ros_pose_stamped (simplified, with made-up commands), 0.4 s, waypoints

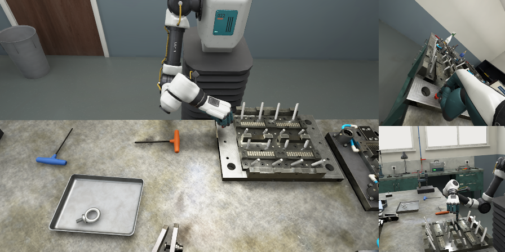R 448 -25 46, 8 30 -95, 24 92 31, 0, tips 21 44 80, 17 46 124, 6 44 75, -10 40 66, -22 39 60. Camera 1022 -208 686, -66 6 -75, 5 100 5
pose: {position: {x: 0.4479, y: -0.0246, z: 0.0457}, orientation: {x: 0.128, y: 0.979, z: 0.155, w: 0.020}}
gripper: {position: 0.0000}
thumb: {thumb_x: 0.0213, thumb_y: 0.0441, thumb_z: 0.0805}
index: {index_x: 0.0175, index_y: 0.0461, index_z: 0.1239}
middle: {middle_x: 0.0063, middle_y: 0.0438, middle_z: 0.0746}
ring: {ring_x: -0.0098, ring_y: 0.0403, ring_z: 0.0661}
little: {little_x: -0.0222, little_y: 0.0388, little_z: 0.0599}

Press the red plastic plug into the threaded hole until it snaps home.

pose: {position: {x: 0.4478, y: -0.0250, z: 0.0445}, orientation: {x: 0.128, y: 0.979, z: 0.155, w: 0.020}}
thumb: {thumb_x: 0.0213, thumb_y: 0.0445, thumb_z: 0.0806}
index: {index_x: 0.0174, index_y: 0.0494, index_z: 0.1250}
middle: {middle_x: 0.0062, middle_y: 0.0437, middle_z: 0.0748}
ring: {ring_x: -0.0097, ring_y: 0.0404, ring_z: 0.0660}
little: {little_x: -0.0225, little_y: 0.0381, little_z: 0.0606}
